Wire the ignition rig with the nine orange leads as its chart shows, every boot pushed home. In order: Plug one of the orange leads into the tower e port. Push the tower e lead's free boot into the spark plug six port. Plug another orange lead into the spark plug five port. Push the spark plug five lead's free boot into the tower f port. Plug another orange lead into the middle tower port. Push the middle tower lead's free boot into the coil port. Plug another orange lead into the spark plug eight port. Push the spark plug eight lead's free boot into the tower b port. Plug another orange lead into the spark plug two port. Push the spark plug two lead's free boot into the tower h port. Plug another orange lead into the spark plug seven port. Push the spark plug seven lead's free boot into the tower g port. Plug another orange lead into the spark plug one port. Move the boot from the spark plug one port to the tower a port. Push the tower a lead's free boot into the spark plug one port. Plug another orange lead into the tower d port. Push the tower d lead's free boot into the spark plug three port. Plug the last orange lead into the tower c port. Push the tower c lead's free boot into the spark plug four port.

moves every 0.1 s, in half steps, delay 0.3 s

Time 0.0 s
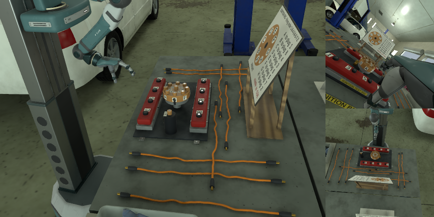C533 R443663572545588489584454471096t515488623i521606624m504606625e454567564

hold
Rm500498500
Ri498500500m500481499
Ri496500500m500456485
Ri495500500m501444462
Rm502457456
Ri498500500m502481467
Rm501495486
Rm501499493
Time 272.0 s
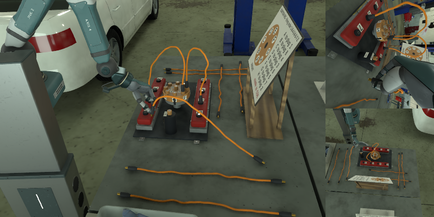C533 R480660496541576449565516574003t516534624i516558625m507545562e420528497

R538490634503474497500
R542494632503476497500
R548500632503478497500
R552504628503480497500
R553510615503484497500
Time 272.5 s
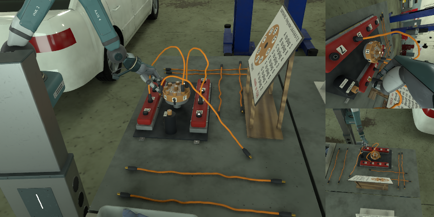C533 R490656532555575463543513589003t516534624i516558625m507545562e418530513

R549514601503488497500
R540524579504492498500
R529534558501494499500
R515536535501496499500
R505530515
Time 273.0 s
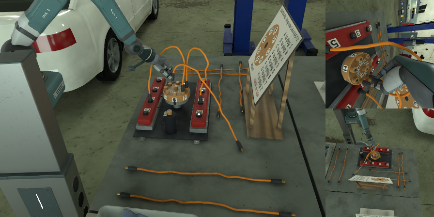C533 R503659558560575472531511594003t516534624i516558625m507545562e424539524

R499516504
hold
R499500501
hold
hold
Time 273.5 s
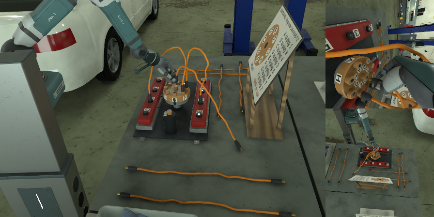C533 R505665563561574473530510595003t516534624i516558625m507545562e428545528

hold
hold
hold
Rt503531485i506470484
hold
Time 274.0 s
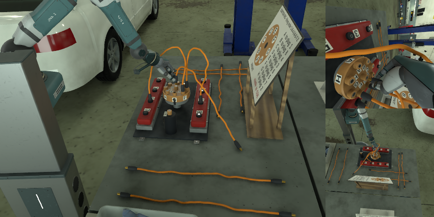C533 R505665563561574473530510595003t516534624i516558625m507545562e428545528

hold
hold
hold
hold
hold
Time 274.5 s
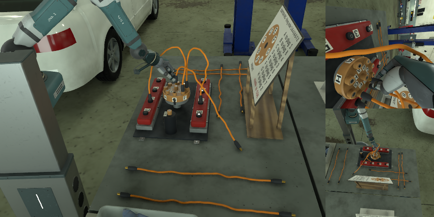C533 R505665563561574473530510595003t516534624i516558625m507545562e428545528

hold
hold
hold
hold
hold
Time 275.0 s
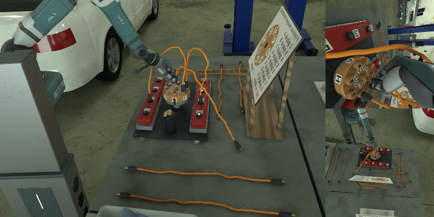C533 R505665563561574473530510595003t516534624i516558625m507545562e428545528

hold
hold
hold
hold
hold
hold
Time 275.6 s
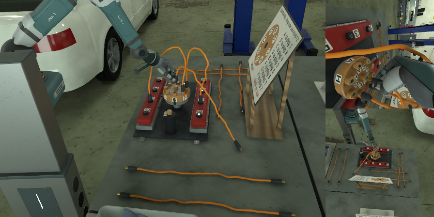C533 R505665563561574473530510595003t516534624i516558625m507545562e428545528

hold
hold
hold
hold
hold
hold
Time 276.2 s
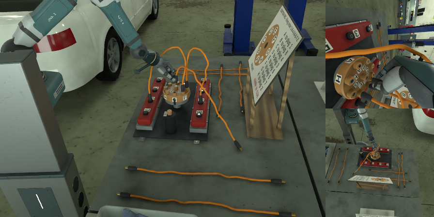C533 R505665563561574473530510595003t516534624i516558625m507545562e428545528

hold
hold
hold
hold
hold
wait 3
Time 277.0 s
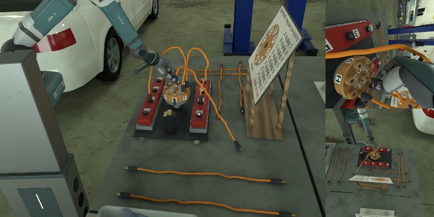C533 R505665563561574473530510595003t515534624i516558625m507545562e428545528

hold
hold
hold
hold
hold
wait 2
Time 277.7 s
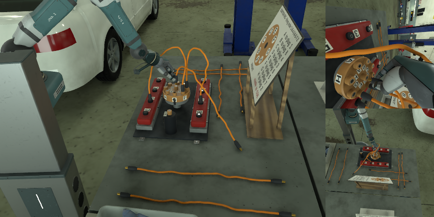C533 R505665563561574473530510595003t515534624i516558625m507545562e428545528

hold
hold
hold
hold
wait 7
R500502500504500493500
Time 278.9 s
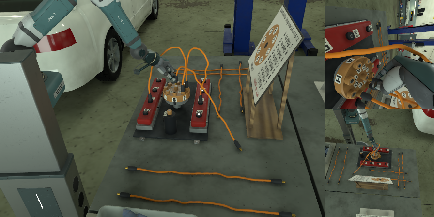C533 R505665563561574473530510595003t515534624i516558625m507545562e428545528

R497504500509502487500
R496508502513504485500
R497508500512504487500
R499506499508502491500
R500504500
R500506500
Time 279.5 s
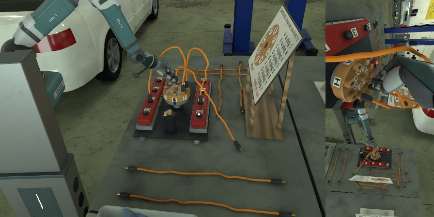C533 R505666563567570478532499595003t515534624i516558625m507545562e429547529

R500506500
R500506500
R500506500
R500506500
R500504500
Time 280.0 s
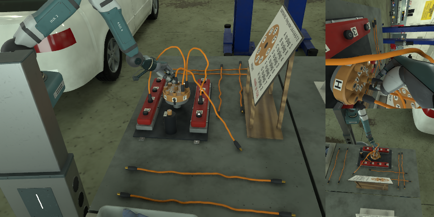C533 R505667563568570479532497595003t515534624i516558625m507545562e430548529

R500504500
R500506500
hold
hold
hold
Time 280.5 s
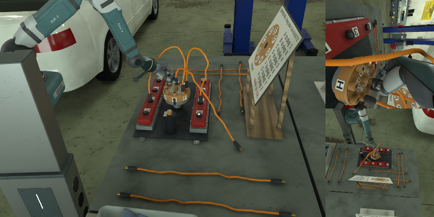C533 R505669563569570479532497595002t514534624i516558625m507545562e430549529

hold
R501508499t506529487i506471485
R500510497i505472486
R500512497t506528488i505473487
R499512499
R499514499
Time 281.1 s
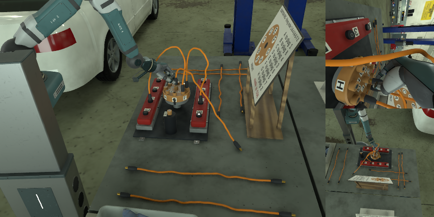C533 R505669563569569479532497595002t514534624i516558625m507545562e431550530

R499516499t506527489i505474487
R500518497
R500518497
R500518497i505474488
hold
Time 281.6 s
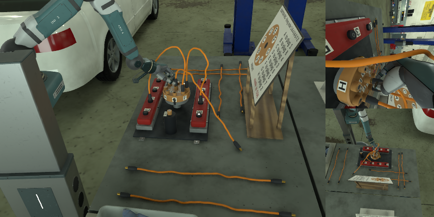C533 R504670563569569479532497595002t513534624i516558625m507545562e431551530

Rt507527489i505475488
hold
hold
R500504497t504514496i503487495
R500498497t499500500i500500501
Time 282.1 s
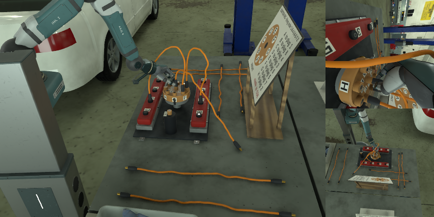C533 R504671563569569479532497595003t514534624i516558625m507545562e432552530

Rt500498500i500502500
Rt500496500i499504500
R501500499t500493500i499507499m500500502
Rt501493500i499508499m500498506
Rt501496500i499506500m500499504
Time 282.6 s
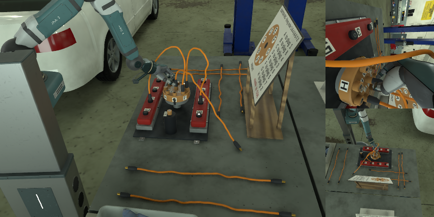C533 R504671563569569479532497595006t514532624i516561626m507545563e431551530

Ri500502500m500499507
hold
Rm499501504
R497498500t501499500i500500501m499500502
R492492500i500501500m500500502
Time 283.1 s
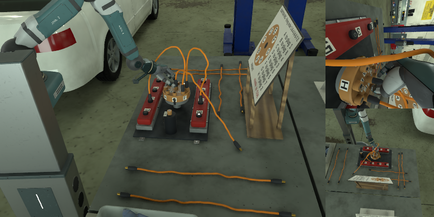C533 R504671563569570478532498595016t515526624i515569625m507544568e431551530

R482486502500498500500m500500502
R469476502499498504500m500500502
R462468498499498507500
R464462481502504510500i500499500
R470460462505510510500
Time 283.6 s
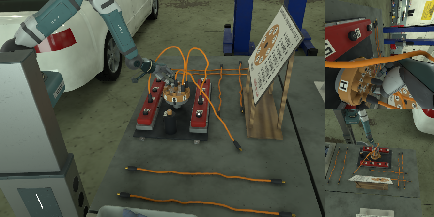C533 R502669563569570479531498595017t515525624i515569625m506544573e429548530

R474462457505512507500
R478468464504508504500
R485476475504506501500
R489482482503504500500
R495492488
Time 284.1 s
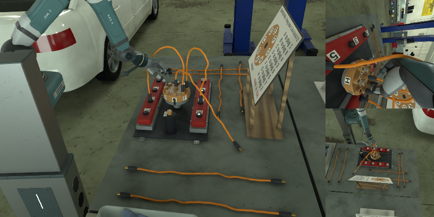C533 R493659557563575478537497593016t515525624i515569625m506543574e421536524

hold
hold
hold
hold
hold
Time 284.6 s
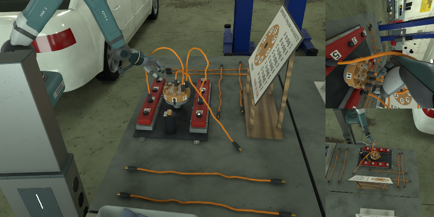C533 R491656553562575477539496592016t515525624i515569625m506543574e420534522

R499496499
R497494495500502500500
R494492492
R494492492503502500500
R495492493
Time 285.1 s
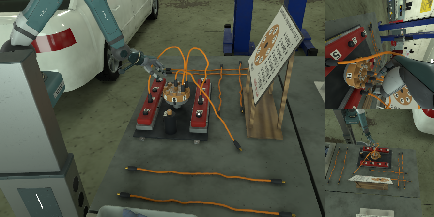C533 R491656553562575477539496592016t515525624i515569625m506543574e419534522

R497492492500502500500
R497492492500502500500
R495492490
R495494490503502500500
R497494492
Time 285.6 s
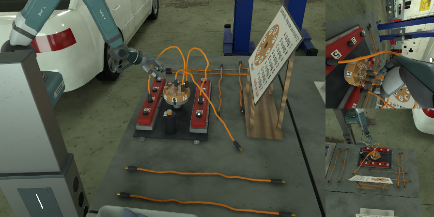C533 R490654551562575477540495591016t515525624i515569625m506543574e418532521

R497492492501502501500
R497492492500502500500
R495492490501502499500
R495494490
R498492490501502501500
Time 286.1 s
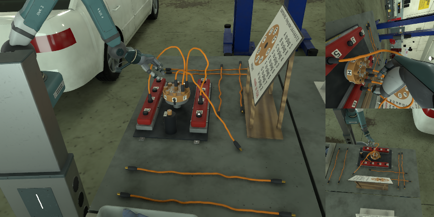C533 R489652549561576477542494590016t515525624i515569625m506543574e416530519

R498492490501502501500
R498492490
R498494490501502499500
R498494490503502500500
R498494490501504501500
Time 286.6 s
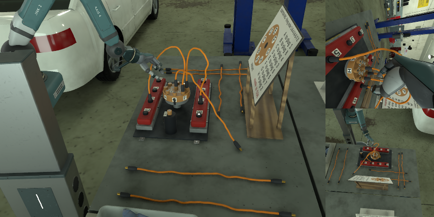C533 R488650547561576476544493589016t515525624i515569625m506543574e415528517

R498494490
R498492490501502499500
R498492490501502499500
R497494489501504501500
R498496487501504501500
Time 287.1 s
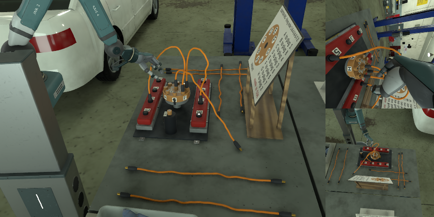C533 R487649544560576476546492588016t515525624i515569625m506543574e413527516

R499494489
R501494490501502499500
R499494489501502499500
R499494489503504500500
R499494489
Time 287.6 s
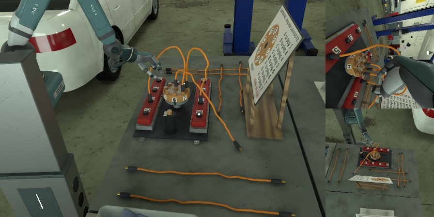C533 R487647542560576475548491587016t515525624i515569625m506543574e412526515

R499496489501504501500
R501496487
R502496489500504500500
R502496489
R502496489501504499500
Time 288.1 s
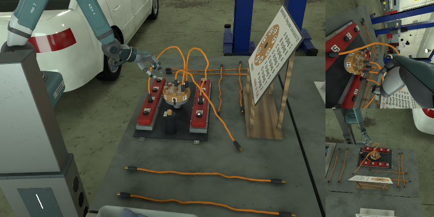C533 R486646539559577475551489586016t515525624i515569625m506543574e411525513

R502496489503504500500
R502496489503504500500
R504496487500504500500
R504498487500504500500
R504498487501504501500
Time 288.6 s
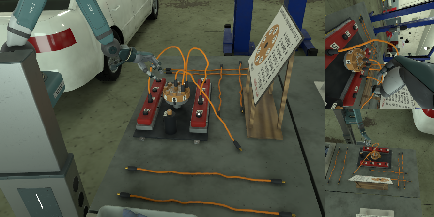C533 R487645536558577474554488584016t515525624i515569625m506543574e411524511

R504498490501504501500
R504498490501504499500
R505498488501504499500
R505500488501504501500
R505500488501504501500
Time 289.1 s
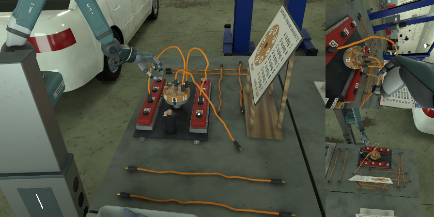C533 R488644533557577473556487582016t515525624i515569625m506543574e411524510

R505500488
R505500488501504499500
R507500490
R507500490501504501500
R507500490501504501500
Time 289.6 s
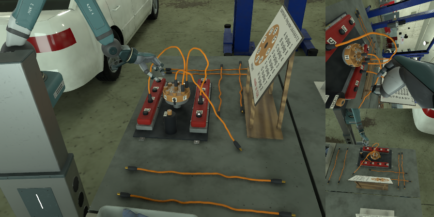C533 R489644530556578472559486580016t515525624i515569625m506543574e411524509

R508500488
R508502488500504500500
R507502490
R507502490503504500500
R507502490
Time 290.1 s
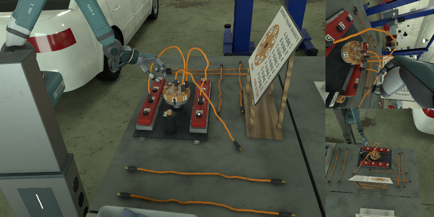C533 R490644528555578471561486578016t515525624i515569625m506543574e412524508

R507502490501504501500
R508502491
R508502491500504500500
R508502491
R508502491501504499500
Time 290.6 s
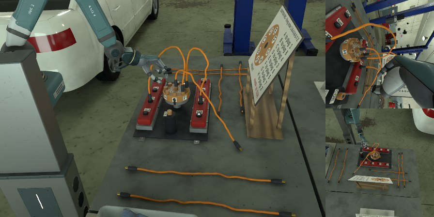C533 R492645525554579470564485575016t515525624i515569625m506543574e413525507

R508502491
R508502491501504501500
R508502491
R508502491501504501500
R508504491
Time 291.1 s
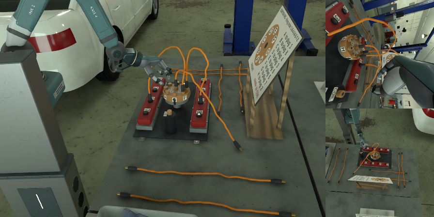C533 R494645523553579469566484574016t515525624i515569625m506543574e414526507

R508504491
R508502491501502499500
R508502491501504499500
R508504491
R507504493501502501500
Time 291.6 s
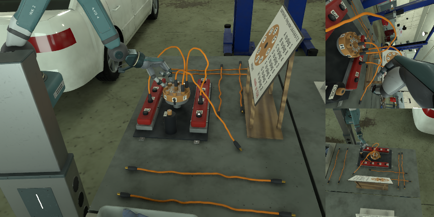C533 R496646520552580468568484572016t515525624i515569625m506543574e416527506

R507504493501504501500
R508502491
R510504492500502500500
R510504492500502500500
R508504491501502501500
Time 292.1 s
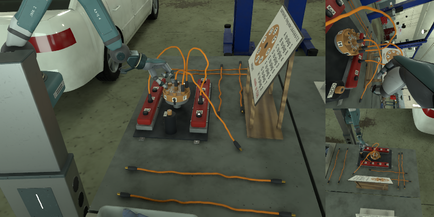C533 R498647518551580468570483569016t515525624i515569625m506543574e418528505

R508504491501504501500
R508504491
R508504494500502500500
R508504494500502500500
R510504492
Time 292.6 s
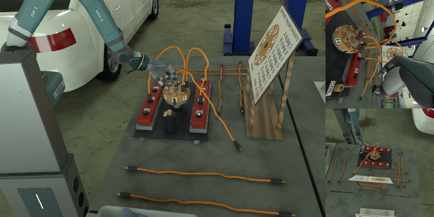C533 R500648516549581468572483568016t515525624i515569625m506543574e419528505

R508502491503504500500
R508502491
R508504494
R508506494500502500500
R510504492
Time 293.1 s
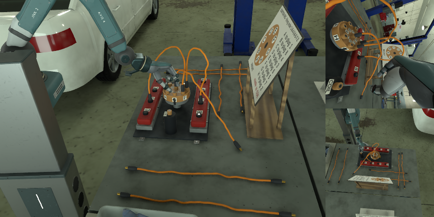C533 R503649514548581467574482565016t515525624i515569625m506543574e421530504

R510504492500502500500
R508504494501502501500
R508504494501502501500
R510504492500502500500
R508504491500502500500
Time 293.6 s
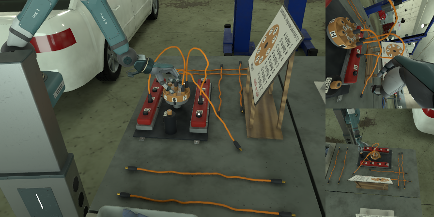C533 R505650512548581467575483564016t515525624i515569625m506543574e423531503

R508504491
R508504494501502501500
R508504494503502500500
R510504492501502499500
R510504492500502500500
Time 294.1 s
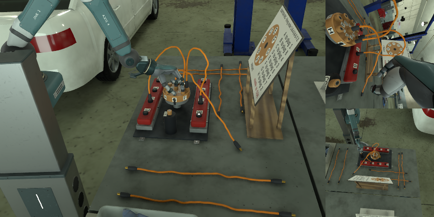C533 R507652511547582466576483563016t515525624i515569625m506543574e424533503

R508506494501502501500
R508506494
R508504494500502500500
R510504492500502500500
R510504492
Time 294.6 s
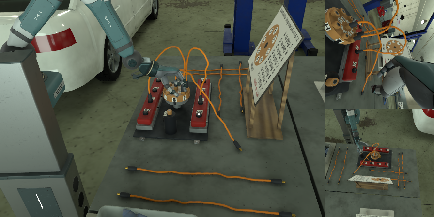C533 R509653509546582466577482561016t515525624i515569625m506543574e425534502

R508504494501502501500
R508504494503502500500
R510504492501502499500
R510506492500502500500
R508506494
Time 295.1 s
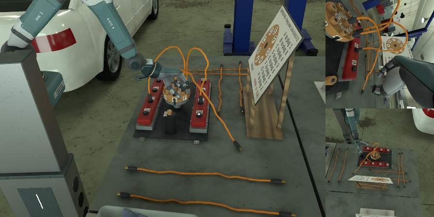C533 R512654507545583466578482559016t515525624i515569625m506543574e427535501

R508504494501502501500
R508504494
R508504494500502500500
R508504494500502500500
R508506494
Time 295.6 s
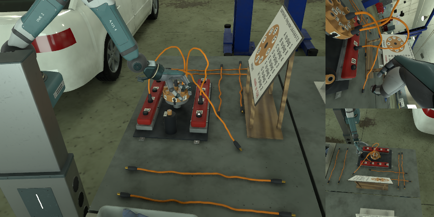C533 R514655506544583465580482558016t515525624i515569625m506543574e429537501

R508506494500502500500
R510504492
R510504492501502501500
R508504494501502501500
R508504494
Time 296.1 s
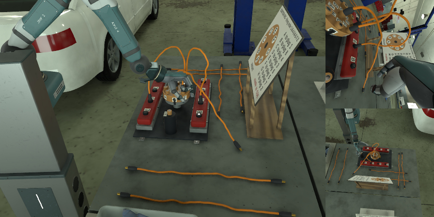C533 R516657504543583465581482556016t515525624i515569625m506543574e431539500

R508506494501502499500
R508506494
R508504494500502500500
R510504495501502501500
R510506495
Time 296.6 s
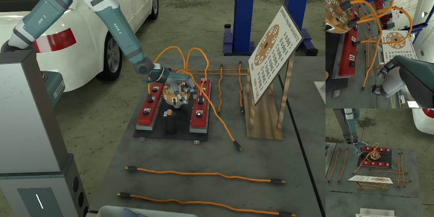C533 R518658502542584465582482555016t515525624i515569625m506543574e432540499

R508506494500502500500
R508504494
R508504494500502500500
R508506494
R511506494501502501500
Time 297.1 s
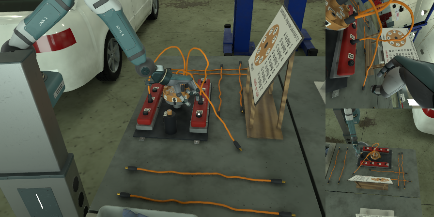C533 R521659501541584465583482553016t515525624i515569625m506543574e433542499

R511504494
R508504494500502500500
R508506494
R508506494500502500500
hold
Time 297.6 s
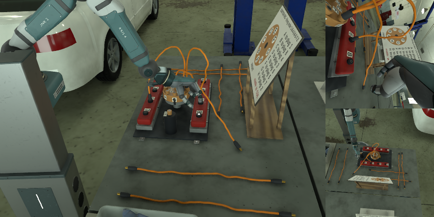C533 R523661499540584465584482552016t515525624i515569625m506543574e435544498

R501500499
hold
hold
hold
R504502498
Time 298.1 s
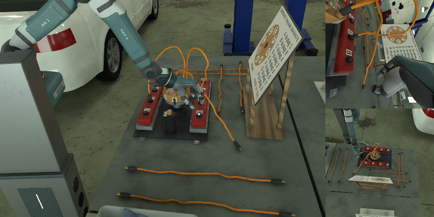C533 R525662498540585465584482551016t515525624i515569625m506543574e436545498

R507504495
R508506494501502501500
hold
hold
R500500500
hold
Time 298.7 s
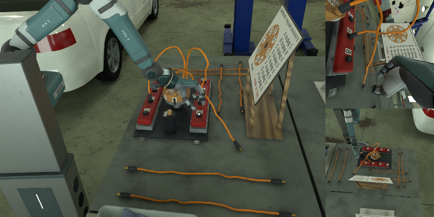C533 R526663497539585465585482550016t515525624i515569625m506543574e437546497

hold
R507504495
R516508491500502500500
R530518481501504501500
R543526474503506503500
R556536467503508503500
R569544460503508503500
